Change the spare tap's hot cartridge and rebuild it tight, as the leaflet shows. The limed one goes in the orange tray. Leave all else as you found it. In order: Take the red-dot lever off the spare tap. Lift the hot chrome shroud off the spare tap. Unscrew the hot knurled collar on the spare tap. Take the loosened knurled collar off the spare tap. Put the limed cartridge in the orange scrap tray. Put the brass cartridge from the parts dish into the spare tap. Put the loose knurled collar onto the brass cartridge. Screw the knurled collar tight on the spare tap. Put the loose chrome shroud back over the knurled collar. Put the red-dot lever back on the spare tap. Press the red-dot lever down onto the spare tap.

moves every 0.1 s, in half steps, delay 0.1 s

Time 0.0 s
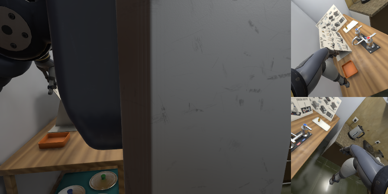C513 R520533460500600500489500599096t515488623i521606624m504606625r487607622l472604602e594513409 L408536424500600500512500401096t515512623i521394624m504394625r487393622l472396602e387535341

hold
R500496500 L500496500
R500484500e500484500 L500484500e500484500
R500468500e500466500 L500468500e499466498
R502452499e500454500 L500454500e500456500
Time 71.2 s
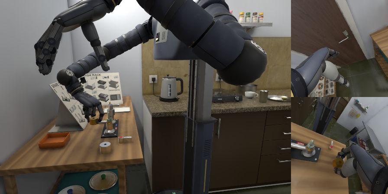C513 R442575433501600500597499477029t514524624i524568626m507569625r490543556l478542551e439500505 L466509341500600500593500537096t515512623i521394624m504394625r487393622l472396602e553509342

R498572501499538503500
R500572500499538503500
R501560502500532500500
R501544502500522500500
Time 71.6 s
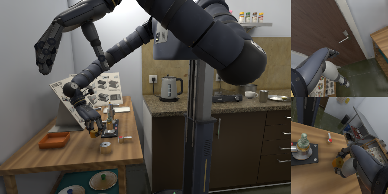C513 R441590433500600500587500451029t514524624i524568626m507569625r490543556l478542551e443508507 L466509341500600500593500537096t515512623i521394624m504394625r487393622l472396602e553509342

R500524500498512501500t503521494m499491497
Rt503515497i498491498m499494498
hold
Rt502516496m500494498
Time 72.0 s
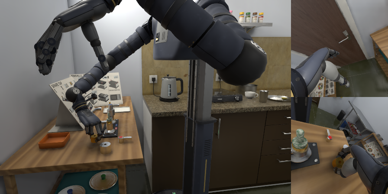C513 R441594433500600500583500445030t515524624i524568626m506569625r490543556l478542551e445512509 L466509341500600500593500537096t515512623i521394624m504394625r487393622l472396602e553509342

R500500500
R500504500
R500508500
R501512502
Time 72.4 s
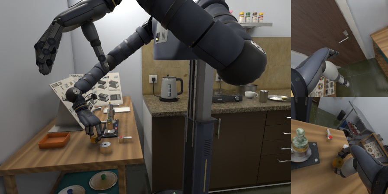C513 R441595433500600500583500445030t516524624i523568626m506569625r490543556l478542551e445512508 L466509341500600500593500537096t515512623i521394624m504394625r487393622l472396602e553509342

R501514502
R499514503
R498514501t500514497i499491498m500495499
R500508500t500506499i500496499m500498499
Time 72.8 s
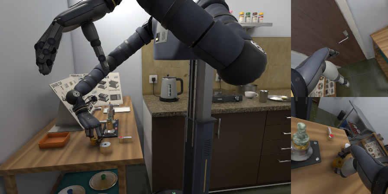C513 R441598433500600500583500445030t516524624i523568626m506569625r490543556l478542551e446513507 L466509341500600500593500537096t515512623i521394624m504394625r487393622l472396602e553509342

Rt500499500i500501500m500501500
Rt500498500i500502500m500502500
Rt501497500i499503500m500503500
Rt501497500i500504500m500504500
Rt500493500i500509500m500507500r500499502l500499501
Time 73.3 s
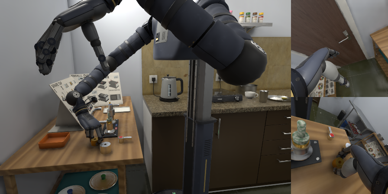C513 R441599433500600500583500445036t516521624i523571626m506572625r490543556l478542551e447514507 L466509341500600500593500537096t515512623i521394624m504394625r487393622l472396602e553509342

Rm500506500r500498506l501498505
Rt499496500i500504499r500499504l500499504
Rt500499500r500497504l500499503
Rr500498504l500500502
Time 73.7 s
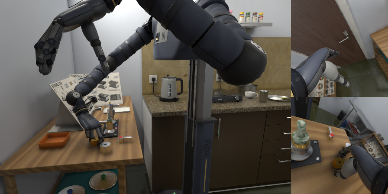C513 R441599433500600500583500445049t515515624i524579625m506578625r490541561l478540555e447514507 L466509341500600500593500537096t515512623i521394624m504394625r487393622l472396602e553509342

hold
Rl501500502
Rr500501502
Rl500500502
hold
R500492500
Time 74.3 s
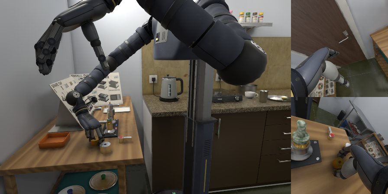C513 R441599433500600500583500445049t515515624i524579625m506578625r490540565l479540558e447514507 L466509341500600500593500537096t515512623i521394624m504394625r487393622l472396602e553509342

R500480500t500502500i500499500m501499500l501499501e490486511
R500460500498506501500t500505500i500495500m501495500e481476526
R500440500500512500500t500505500m500495500
R501428502500522500500t500501500i500500501m499500500
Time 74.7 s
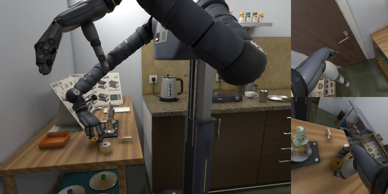C513 R441594433500600499583500444045t515516624i524577625m507577625r490540566l479539560e445511509 L466509341500600500593500537096t515512623i521394624m504394625r487393622l472396602e553509342

R501424502499530498500t500506499i500498500m500498499r500500499l500500499
R502426504499536498500t499500500i500499500m500499500r499500500l500501500
R503432507500536500500t500504500i500496500m500497500
R505442517500536500500t500499501i500499500m500500501r500500501l500500501e486464558
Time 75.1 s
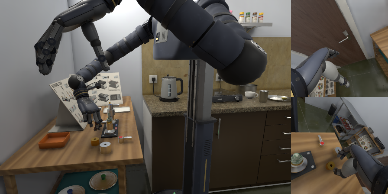C513 R441579434500600499570499428038t515521624i524574625m506573625r490540565l479539559e440505521 L466509341500600500593500537096t515512623i521394624m504394625r487393622l472396602e553508342

R509454526500536500500t500499500
R514466536501536497500
R516476541501536497500
R519484548500536500500
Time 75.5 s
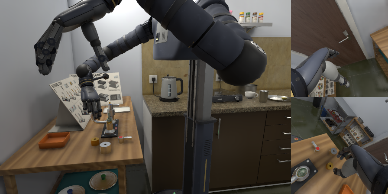C513 R443568439500600500548500412038t515520624i524573625m506573626r490540566l479539560e439498534 L466509341500600500593500537096t515512623i521394624m504394625r487393622l472396602e553509342

R522488554500536500500
R525490557499536498500
R523492558499536498500
R522496556500536500500
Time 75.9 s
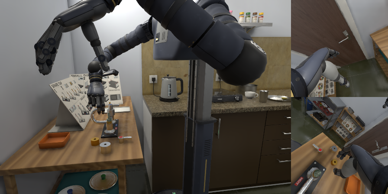C513 R447565450500600500523500403038t515520624i524573625m506573626r490540566l479539560e443495549 L466509341500600500593500537096t515512623i521394624m504394625r487393622l472396602e553509342

R521500552502536499500
R518510540502536499500
R510522528502536499500
R505534515500536500500
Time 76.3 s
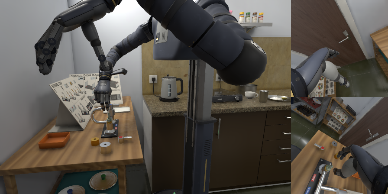C513 R451565460500600500497500400038t515520624i524573625m506573626r490540566l479539560e451495561 L466509341500600500593500537096t515512623i521394624m504394625r487393622l472396602e553509342

R502542505500536500500
R502548499500530500500
R500550500501520502500
R500546500501510502500
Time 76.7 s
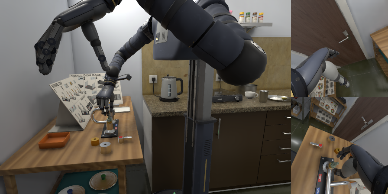C513 R452574462501600500472500404038t515520624i524573625m506573626r490540566l479539560e457503563 L466509341500600500593500537096t515512623i521394624m504394625r487393622l472396602e553509342

R500536500
R500522500
hold
hold
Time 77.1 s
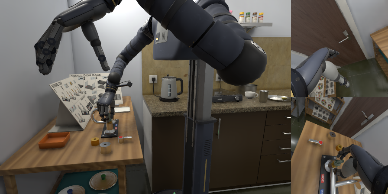C513 R452582462500600500468500405038t515520624i524573625m506573626r490540566l479539560e460508562 L466509341500600500593500537096t515512623i521394624m504394625r487393622l472396602e553509342

Rt500502500i500498500m500498500
Rt500505500i500495500m500494500
Ri500495500
Rt500504500i500495500m500494500
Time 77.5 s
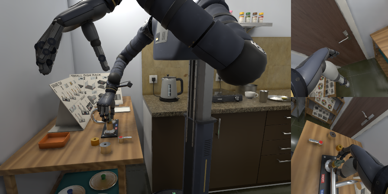C513 R452582462500600500468500405032t515523624i524570625m506569626r490540566l479539560e460508562 L466509341500600500593500537096t515512623i521394624m504394625r487393622l472396602e553509342

Rt500504500i500495500m500494500
Rt500504500i500495500m500494500
Rt500504500i500495500m500494500
Rt500504500i500495500m500499500
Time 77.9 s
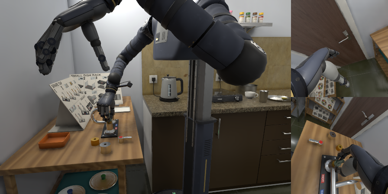C513 R452582462500600500468500405021t515527624i524563626m506563626r490540566l479539560e460508562 L466509341500600500593500537096t515512623i521394624m504394625r487393622l472396602e553509342

Rt500499500i500494500
Rt500503499i500499499m500497498
Rt500508498i499497499m500494498r500500498l500500499
Rt501511497i499497498m500493498r500500497l501500497
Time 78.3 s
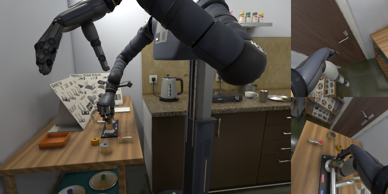C513 R452582462500600500468500405019t515527624i524561626m506562626r490540566l479539560e460508562 L466509341500600500593500537096t515512623i521394624m504394625r487393622l472396602e553509342

Ri499496499r500500497
Rr500500497l501501497
Ri499495498r500500497
Rr500500497l500500498
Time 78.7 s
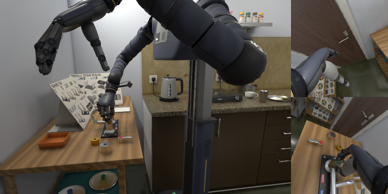C513 R452582462500600500468500405018t515529624i524561626m507562626r490540562l479540556e460508562 L466509341500600500593500537096t515512623i521394624m504394625r487393622l472396602e553509342

Rt500510498r500500497l500500498
Rm499493497l500500498
R501492502t501511498i499495499r500501497l500501498
R501480502500502500500t501511497l500501498e493488503
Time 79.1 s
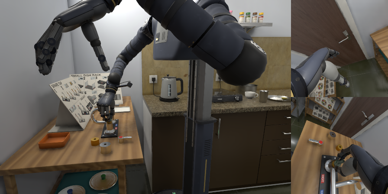C513 R452582462500600500468500405018t515529624i524561625m506562626r490540559l479540554e460508562 L466509341500600500593500537096t515512623i521394624m504394625r487393622l472396602e553509342

R500464500500504500500t501512497m500492497l500501498
R500454500500504500500i499494498r500501499
R500438500500506500500t501513497l500501499
R497420499500506500500r499501499
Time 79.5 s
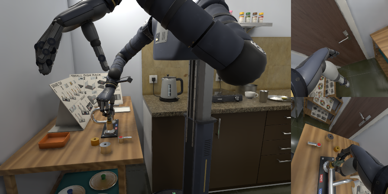C513 R452574463500600500466500406017t515529624i524561625m506561626r490541557l478541552e458505563 L466509341500600500593500537096t515512623i521394624m504394625r487393622l472396602e553509342

R486416493500508500500r499501499
R465426485499510498500
R438458473501510497500
R416494463502510499500
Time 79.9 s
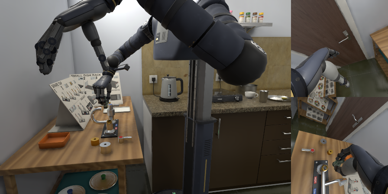C513 R447558460500600500460500409017t515529625i524561625m506561626r490542556l478542551e455500564 L466509341500600500593500537096t515512623i521394624m504394625r487393622l472396602e553509342

R403518460500510500500e468504453
R401524459500510500500
R401522459499510503500
R403520458499508503500
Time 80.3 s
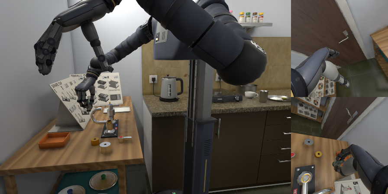C513 R427561451501600500453501412017t515529625i524561625m506561626r490542556l478542551e449501554 L466509341500600500593500537096t515512623i521394624m504394625r487393622l472396602e553509342

R403520458499508503500
R403522458500510500500
R402526460500510500500
R403528460499510503500e479502424
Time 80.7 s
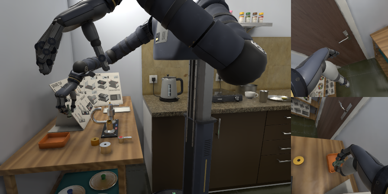C513 R406566442501600500447501415017t515529625i524561625m506561626r490542556l478542551e443503540 L466509341500600500593500537096t515512623i521394624m504394625r487393622l472396602e553509342

R427544469499510503500
R457566482501510502500
R482568495
R496548500499504503500t500513496r500501500
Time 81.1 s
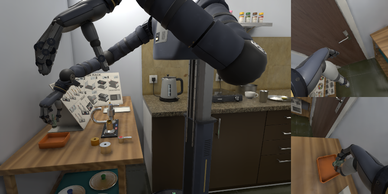C513 R393577436501600501442501419017t515529625i524561625m506561626r490542556l478542551e441505526 L466509341500600500593500537096t515512623i521394624m504394625r487393622l472396602e553508342

R501526502
hold
hold
R504510500
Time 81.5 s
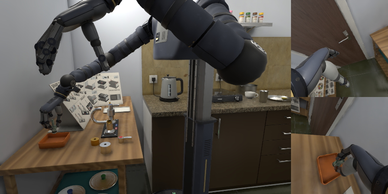C513 R393581436500600500441500419017t515529624i524561625m506561626r490543556l478542551e443508523 L466509341500600500593500537096t515512623i521394624m504394625r487393622l472396602e553508342

R505520502
R505532502
R503540501
R503540501
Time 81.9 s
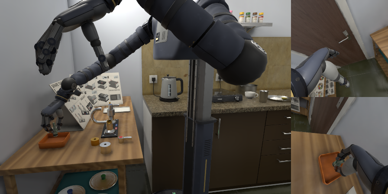C513 R393586437500600500441500419017t515529624i524561625m506561626r490543556l478542551e444510522 L466509341500600500593500537096t515512623i521394624m504394625r487393622l472396602e553508342

R500530500
R500522500
R500516500t500510498i499496499m500495498
Rt500503499i500499499m500498499
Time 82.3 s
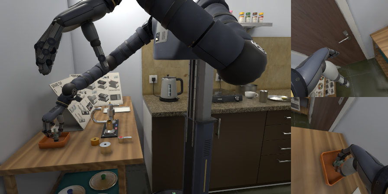C513 R394593436500600500441500419017t515529624i524561625m506561626r490543556l478542551e446512519 L466509341500600500593500537096t515512623i521394624m504394625r487393622l472396602e553508342

Rt500499500i500501500m500501500
Rt500498500i500502500m500502500
R500500500t500497500i500503500m500503500
Rt500496500i500504500m500504500
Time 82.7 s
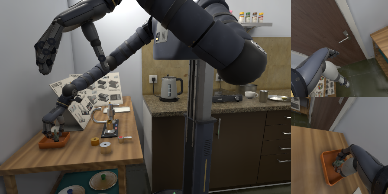C513 R393593437500600500441500419021t515526625i524563625m506563626r490543556l478542551e446513519 L466509341500600500593500537096t515512623i521394624m504394625r487393622l472396602e553508342

Rt500495500i500507500m500508500r500499502l501498502
Rt500498500i500506500r500498506l500499503
Rm500504499r500499504l500498505
Rl500499504
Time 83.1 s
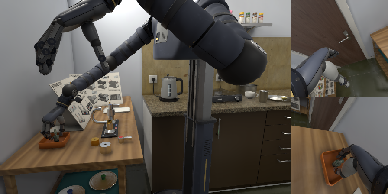C513 R393593437500600500441500419033t515522624i524570625m506571626r490541560l478541554e446513519 L466509341500600500593500537096t515512623i521394624m504394625r487393622l472396602e553508342

Rr500500502
Rl501500502
Rr500500502
Rr500500502l500500502
Rr500500502l500500502
R500498500t500498500i500503500m500502500
R500486500500502500500r500499501
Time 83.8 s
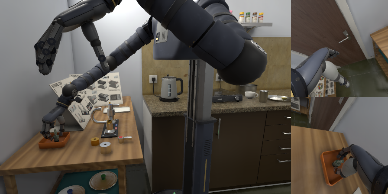C513 R393593437500600500441500419033t515523624i524570625m506571625r490541564l478539559e446513519 L466509341500600500593500537096t515512623i521394624m504394625r487393622l472396602e553508342

R500472500r500499501
R501446502500506500500e485478526
R503422503500508500500r500500501
R515410513500510500500
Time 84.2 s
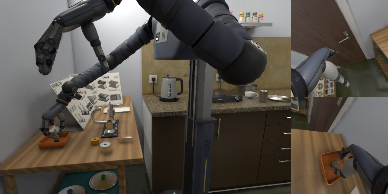C513 R394587436500600500439500421037t515521624i524573625m506573625r490540566l478539560e444511522 L466509341500600500593500537096t515512623i521394624m504394625r487393622l472396602e553509342

R532410528500510500500
R551426545499512498500
R567446558501510497500
R577460565501510497500
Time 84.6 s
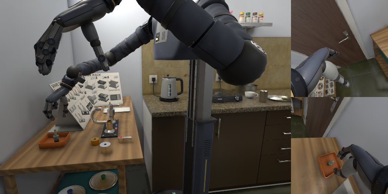C513 R399569442499600499433499426038t515521624i524573625m506573625r490540566l478539560e444506535 L466509341500600500593500537096t515512623i521394624m504394625r487393622l472396602e553509342

R577464566502510499500
R575468572502510499500e529480581
R569472577501510497500e532472582
R562478586501510497500e539468583
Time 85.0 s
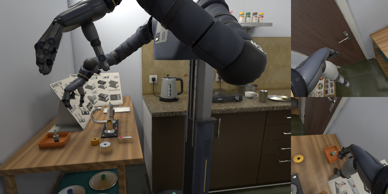C513 R415560456499600500427499431038t515521624i524573625m506573625r490540566l478539560e449503552 L466509341500600500593500537096t515512623i521394624m504394625r487393622l472396602e553509342

R554482592499510498500e546462585
R542488600499510498500e551452585
R533492604502510499500e552440582
R526496604502510499500
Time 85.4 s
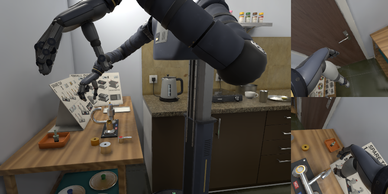C513 R426556475500600499422499437038t515521624i524573625m506573625r490540566l478539560e459495571 L466509341500600500593500537096t515512623i521394624m504394625r487393622l472396602e553509342

R524498603501510497500
R518502606499510498500
R516504606500510500500
R513508608502510499500
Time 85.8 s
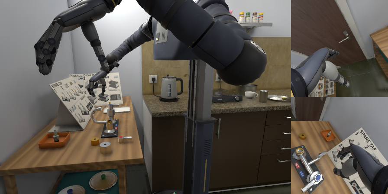C513 R431556498500600500418500443038t515521624i524573625m506573625r490540566l478539560e471479586 L466509341500600500593500537096t515512623i521394624m504394625r487393622l472396602e553509342

R507512606500510500500
R503516606500510500500
R501520607499510498500
R497522606501512497500
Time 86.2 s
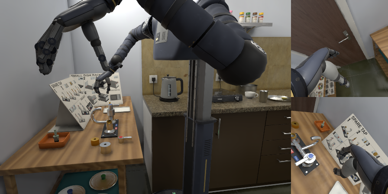C513 R432558521499600500414499449038t515521624i524573625m506573625r490540566l478539560e481462592 L466509341500600500593500537096t515512623i521394624m504394625r487393622l472396602e553509342

R497522606502512499500
R496522605501510502500
R496522605500510500500
R498526604500510500500
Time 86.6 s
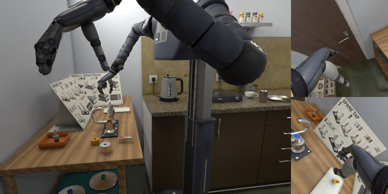C513 R432563543500600500410500456038t515521624i524573625m506573625r490540566l478539560e486453594 L466509341500600500593500537096t515512623i521394624m504394625r487393622l472396602e553509342

R498532599500510500500
R500552570500510500500
R501570537500510500500
R499562512500508500500
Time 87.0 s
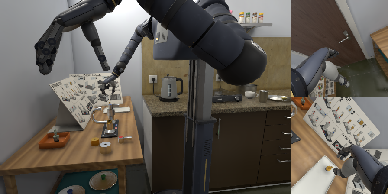C513 R431570563500600500407500463038t515521624i524573625m506573625r490540566l478539560e493457596 L466509341500600500593500537096t515512623i521394624m504394625r487393622l472396602e553509342

R497540503e475524493
R500518500
R504506498
hold
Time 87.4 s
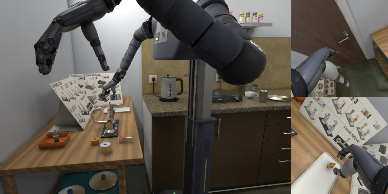C513 R431579564500600500406500466038t515521624i524573625m506573625r490540566l478539560e489464595 L466509341500600500593500537096t515512623i521394624m504394625r487393622l472396602e553509342

hold
R500510500
R497520499
R497530499
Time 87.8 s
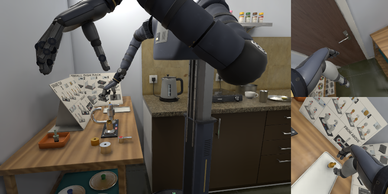C513 R431580564500600500406500467038t515521624i524573625m506573625r490540566l478539560e488464595 L466509341500600500593500537096t515512623i521394624m504394625r487393622l472396602e553509342

R500538500
R500540500
R500540500
R500534500e469518483
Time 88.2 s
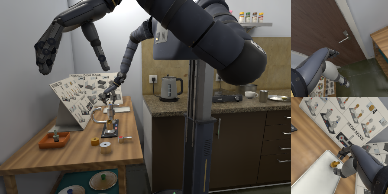C513 R431588564500600500406500466038t515521624i524573625m506573625r490540566l478539560e480467592 L466509341500600500593500537096t515512623i521394624m504394625r487393622l472396602e553509342

R502526499e486518489
hold
hold
R498500501
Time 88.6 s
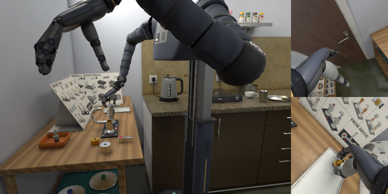C513 R431593564501600500406500466038t515521624i524573625m506573625r490540566l478539560e476471590 L466509341500600500593500537096t515512623i521394624m504394625r487393622l472396602e552509342

Rt500505500i500496500m500496500
R500500500
Rt500505500i500496500m500495500
Rt500505500i500496500m500495500
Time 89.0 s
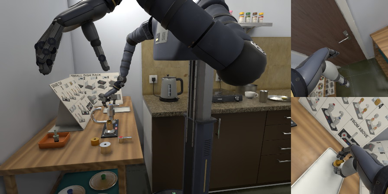C513 R431593564500600500406500466031t515524624i524570625m506570625r490540566l478539560e476471590 L466509341500600500593500537096t515512623i521394624m504394625r487393622l472396602e552509342

Rt500504500i500496500m500495500
Rt500504500i500496500m500495500
Rt500504500i500496500m500495500
Rt500499500i500495500m500495500
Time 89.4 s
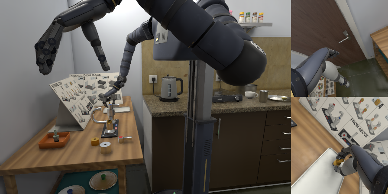C513 R431593564500600500406500466021t515529625i524566625m506564625r490540566l478539560e476471590 L466509341500600500593500537096t515512623i521394624m504394625r487393622l472396602e552509342

Rt500501500i499500500m500499500
Rt500507498i499499499m500499499r500500499l501500499
Rt501514496i499498499m500497498r500500497l501500497
Rt501515496i500494499m500495498
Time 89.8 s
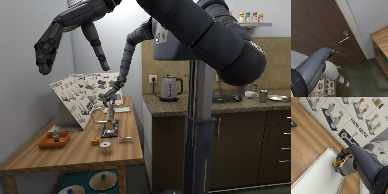C513 R431593564500600500406500466020t515529625i523564625m506562626r490540566l479539559e476471590 L466509341500600500593500537096t515512623i521394624m504394625r487393622l472396602e552509342

Ri499494498m500494497r500500497l501500497
Rt501512497i499493498m500493497r500500497
Rr500500497l500500498
Rr500500497l500500498
